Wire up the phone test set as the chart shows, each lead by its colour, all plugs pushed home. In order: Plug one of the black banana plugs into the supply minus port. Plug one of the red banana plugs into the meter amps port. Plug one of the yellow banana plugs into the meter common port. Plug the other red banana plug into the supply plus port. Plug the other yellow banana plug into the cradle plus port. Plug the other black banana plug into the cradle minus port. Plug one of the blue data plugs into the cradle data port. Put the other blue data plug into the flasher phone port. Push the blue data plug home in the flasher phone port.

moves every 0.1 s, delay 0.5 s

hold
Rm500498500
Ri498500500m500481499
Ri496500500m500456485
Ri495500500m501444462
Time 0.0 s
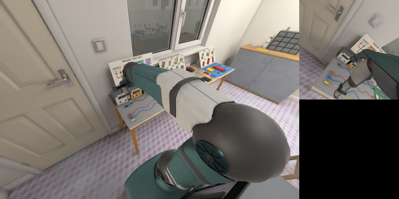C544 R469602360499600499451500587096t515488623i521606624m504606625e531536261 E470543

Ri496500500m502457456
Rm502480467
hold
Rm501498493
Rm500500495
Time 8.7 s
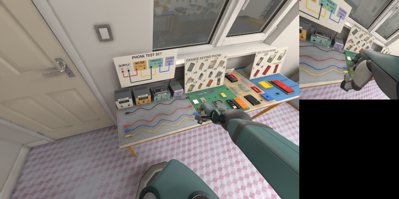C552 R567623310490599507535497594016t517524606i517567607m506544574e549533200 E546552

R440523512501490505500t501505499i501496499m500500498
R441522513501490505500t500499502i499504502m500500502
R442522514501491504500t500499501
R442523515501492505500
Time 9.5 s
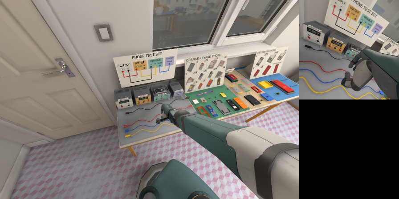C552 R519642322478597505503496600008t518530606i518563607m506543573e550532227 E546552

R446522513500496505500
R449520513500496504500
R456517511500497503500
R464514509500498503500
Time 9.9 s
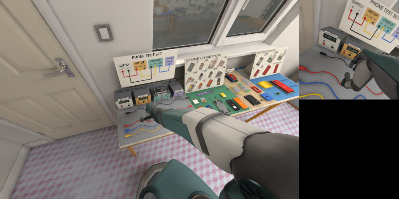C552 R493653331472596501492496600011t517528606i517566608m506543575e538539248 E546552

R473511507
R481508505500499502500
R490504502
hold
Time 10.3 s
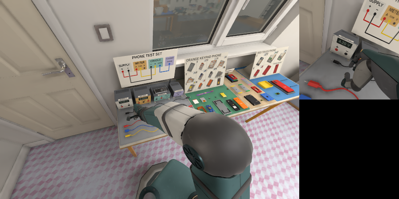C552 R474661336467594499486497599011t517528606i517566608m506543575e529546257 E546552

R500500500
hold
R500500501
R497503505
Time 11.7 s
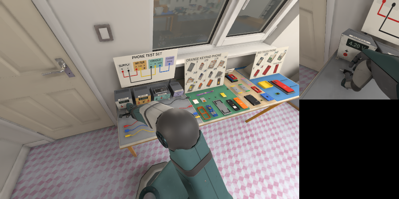C552 R459671345462592499487496599011t517528606i517566608m506543575e518560269 E546552

hold
hold
R500502500499500500500t500504501i501495500
hold
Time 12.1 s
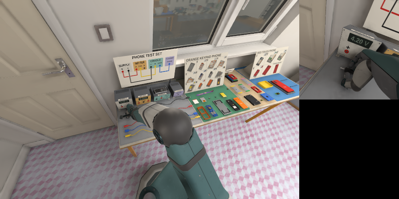C552 R459676346461592500488495599011t518528605i517566608m506543575e517563271 E546552

R500501500i501495500
R501501500499500500500i500495500
Rt499502500i500495500
Rt499502500i500495500
Rt499500500
Rt500502499i501497498m500500499
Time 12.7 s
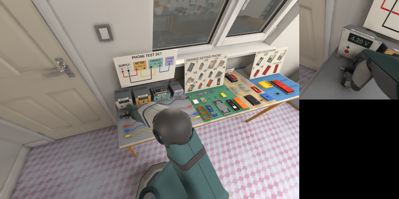C552 R459676346461592499488496599006t518531606i518562608m506543575e517563271 E546552

Rt500505498i501494496m500500497
Rt501508496i502492494
R500500500t500506497i501494496m500500497
R500499500t500504499i501495498m500500497
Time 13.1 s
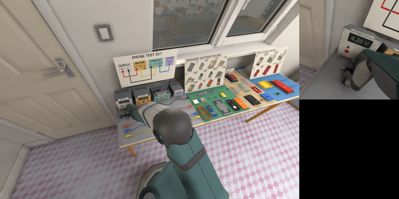C552 R459676346462592498488497599002t518533606i518557609m506543575e517563271 E546552

R501495500500500500500t500502500m500500497
R503490499m500500497
R505483498499503502500m500500497
R507478497496506503500t500503499m500500497
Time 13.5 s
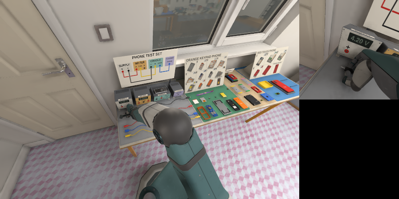C552 R459676346462592498488497599001t518534605i519556607m506543572e517563271 E546552

R507479497492510505500
R506484497488515507500m500500497
R505489497485519509500
R505493497484521509500
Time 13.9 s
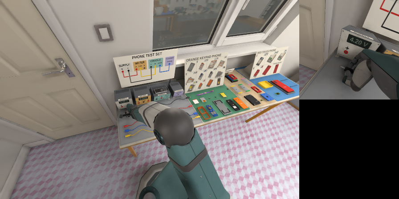C552 R459674346462592498488497599001t518534606i519557608m506544569e518561270 E546552

R505495497484521509500m500501498
R505497497485522509500
R505498497485523509500
R504499496485523508500
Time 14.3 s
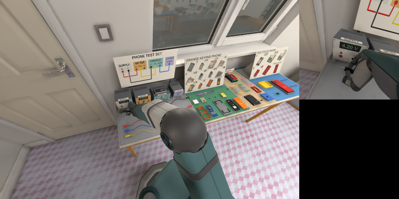C552 R462665345454588495503508600001t518534606i519557608m506544566e521556266 E546552

R503500497486523507500
R503500497486523507500
R503501498486524506500
R502501500487524505500
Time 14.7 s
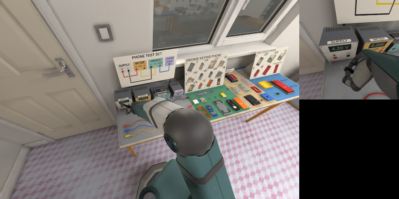C552 R463663343437578493535536587001t518534606i519557608m506545563e523553264 E546552

R501503502488523505500
R500504504489522504500t500504498i501494497
R498508508491518502500t500505497i501493496
R497510513494513502500t501506497i502492496
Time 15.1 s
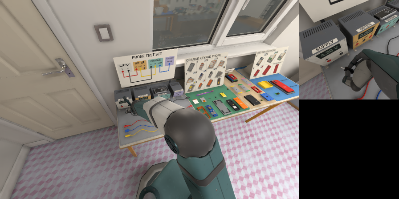C552 R464662342429570500554555564001t518534606i519557608m506545563e523553264 E546552

R496510515497508501500t501505498i502493496
R497507512t500504499i501494497
R499504507t500502499i500495497
hold
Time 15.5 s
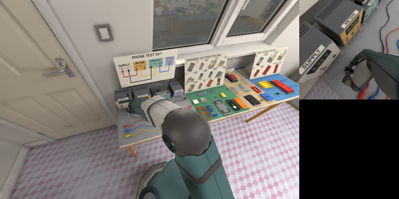C552 R464663343426566514566568531001t518534606i519557608m506545563e521555265 E546552

hold
hold
R500500501499502500500
R500501502497503499500
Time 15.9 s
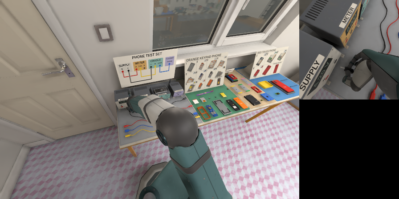C552 R463667349427566520569571518001t518534606i520556608m506545563e519560270 E546552

R500503503495504498500
R500503505495505498500
R499503507496504498500
R498501509497503499500
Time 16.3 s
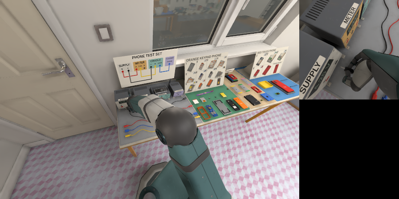C552 R463668349427566520569570518001t518534606i519557608m506545563e519561270 E546552

R498501508
R498500506
R499500505
R499499505
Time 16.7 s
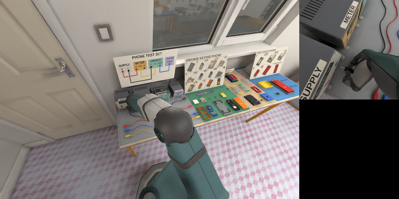C552 R463669351430569520571570508001t518534606i519557608m506545563e517565273 E546552

R499499504
R499500504t501503499
Rt501504499i501494497
Rt501505498i501493496
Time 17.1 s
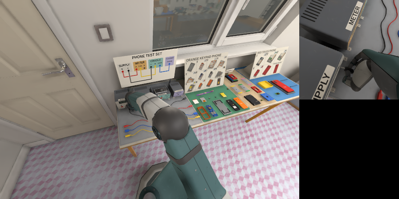C552 R462670354431570520572569506001t518534606i519557608m506545563e517567274 E546552

Rt501506498i501492496
Rt502507497i502491495
Rt502509496i502489493
Rt503514493i504485490
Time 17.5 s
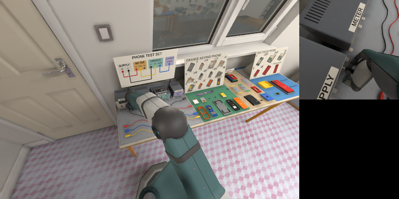C552 R462669356431570520572569506001t518535606i519557608m506545563e516568275 E546552

hold
R498499504t503515492i504484490
R497499506
R497499506i503485491
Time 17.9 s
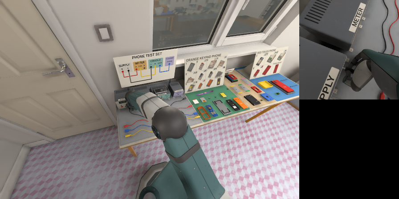C552 R462669356431570520572569506001t518535605i519556608m506545563e516568275 E546552

R497498507
R496499508
R496499508
R496498508
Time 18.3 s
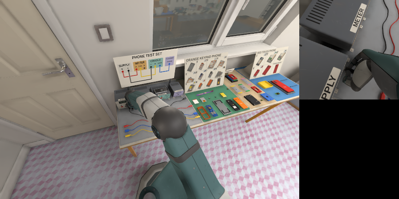C552 R462669357431570520572569506000t518535605i519556607m506545563e516569276 E546552

R496497507
R496498508
hold
R498499504
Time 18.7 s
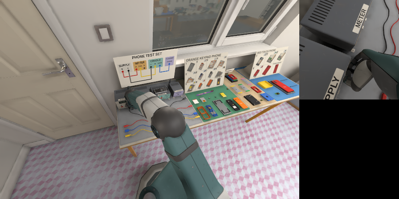C552 R461669358431570520572569505000t517535605i519556608m506545563e516570276 E546552

R499499502
hold
R498499502t503515492i503484490
hold
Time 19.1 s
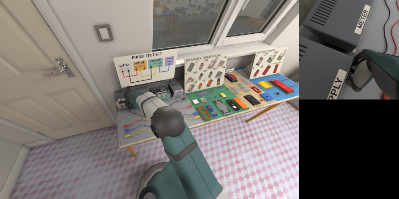C552 R461669359431570520572569505000t516536605i519556608m506545563e516571277 E546552

hold
Rt502508497i502491496
Rt501500500i500499500
Rt500498500i500502500
Rt500495501i499504500
Rt500493501i499507499m500499503
Rt501493502i499507499m500499506
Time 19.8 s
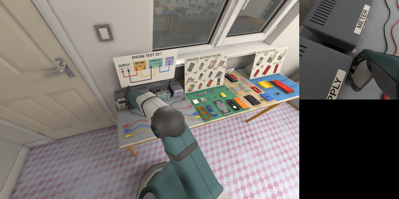C552 R461669359431570520572569506000t516536605i519556608m506545563e516570277 E546552

Rt501498500i499506499m500500507
Rt501500500i499502500m500500506
R501500497501499500500i500499500m500500506
R502501493502497501500t501501500
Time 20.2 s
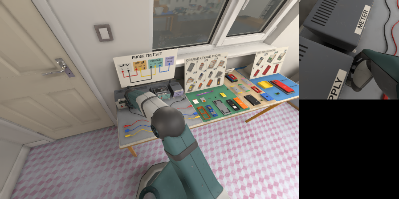C552 R461669359431569520572570506003t516534605i519559608m506545563e516570277 E546552

R503501488503496501500t501500500
R505502485504496501500m500500502
R505502485504496501500
R504501487504496501500
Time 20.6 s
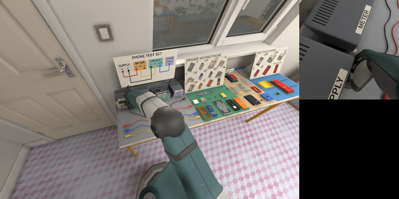C552 R461669359431569520572569506011t516529606i517566607m506544569e516570277 E546552

R502501491
R501501496
R500501499500500500500i499502501
hold
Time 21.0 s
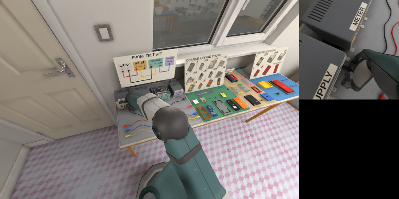C552 R462670354429568520570570513010t518529606i518565607m506543574e517566274 E546552

hold
Rt500505500i500496501
hold
Ri501495500
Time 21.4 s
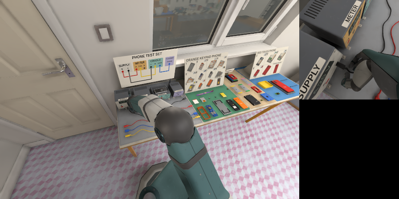C552 R463670351428566519569570518009t518529606i518564607m506543574e518563272 E546552

Rt500503500i501494500
Ri501494500
Rt500498500
Rt500496500i501495499
Ri501495499
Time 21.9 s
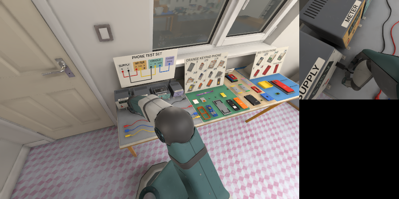C552 R463670351428566519569570518004t518532606i518561608m507543574e518563272 E546552

Ri500495499
Rt500501500i499500500
Rt500505499i500498498m500500499
Rt500509497i501495496m500500497
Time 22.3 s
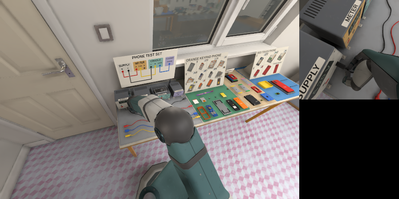C552 R463670351428566519569570518001t518533606i519555608m507543574e518563272 E546552

Rt501510496i502492495
Rm500500497
R499499502t501504499i501495498m500500497
R498499506i501496499m500500497
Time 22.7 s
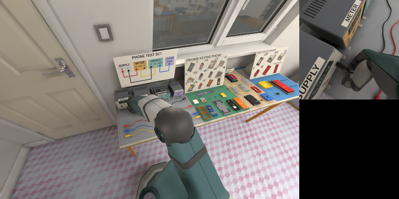C552 R463670351428566519569570518001t518531606i519552608m507543574e518563272 E546552

R497499509m500500497
R496498511t501505498i501494497m500500497
R495498511t502506498i501493496m500500497
R495497511t503507498i501492495m500500497
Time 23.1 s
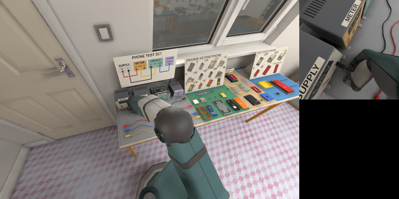C552 R463670351428566519569570518000t518536605i519550607m507544571e518563272 E546552

R495497511t504507497i501491494m500500497
R496498511t505508497i501490493
R496498511i502490494m500501498
Rt505507498
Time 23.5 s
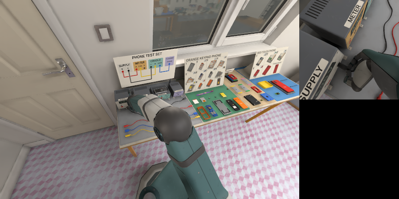C552 R462670353428567519569570517000t515536605i520551608m507544567e518564273 E546552

R496497508
R498497504
R498498502
hold
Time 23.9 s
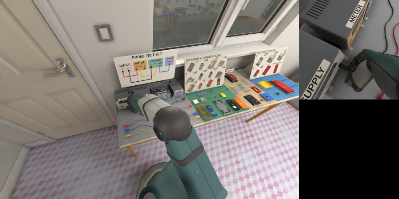C552 R462671354428567520569570517000t513537604i519551607m507544564e517565274 E546552

R498498503
hold
hold
Rt505506498i502492495
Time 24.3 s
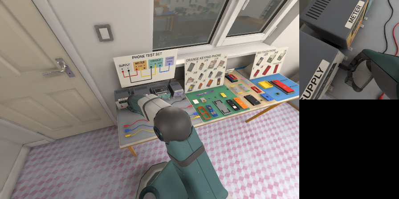C552 R463670353428566520569570517000t513537604i519551608m507545563e518565273 E546552

Rt504500502i500501498m500500502
Rt504494502i499511500m500499508
Rt504492503i498514500m500499506
Rt504491503i498513500
R500501500t501495501m499500505
Rt500498499
hold
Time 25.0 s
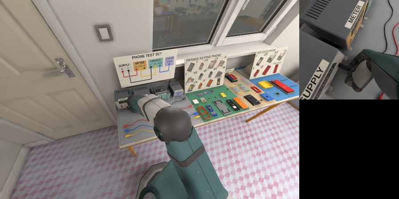C552 R462670353428566520569570518000t513536605i519553608m507544564e518564273 E546552

R502499498
R505496497
R508491493i500503501
R510486489500501500500i500499500
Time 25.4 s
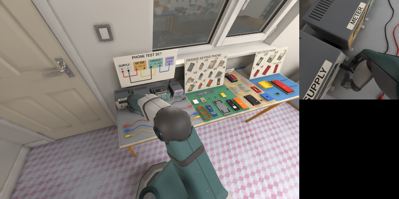C552 R462670354428566520569570518011t517527608i518565607m506543571e518565273 E546552

R511482486
R510481483500500500500
R508484482
R505487484500499500500
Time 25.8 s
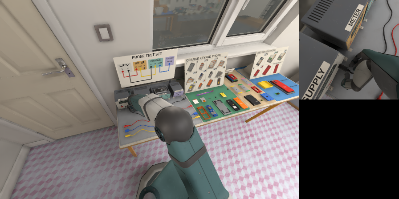C552 R464669353428566520569570518013t517528606i517567608m506543574e518563272 E546552

R503492490
R501497495
hold
hold
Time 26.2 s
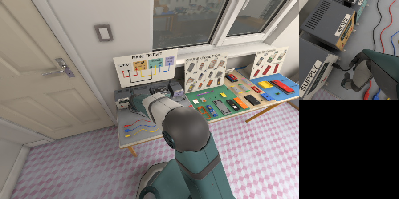C552 R468661346428566520569570518012t517528606i517567608m506543574e522556267 E546552

hold
R500499498502495499500
R500499494504490499500
R500498491506487498500
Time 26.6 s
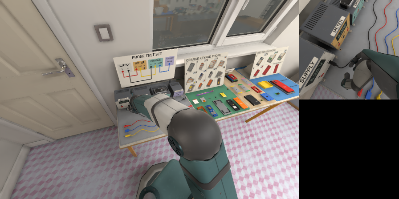C552 R469658342428566520569570518012t517528606i517567608m506543574e524552263 E546552

R499498489507483498500
R498498487509480497500
R498498485511477496500
R498499483511476495500
R498499483512476495500
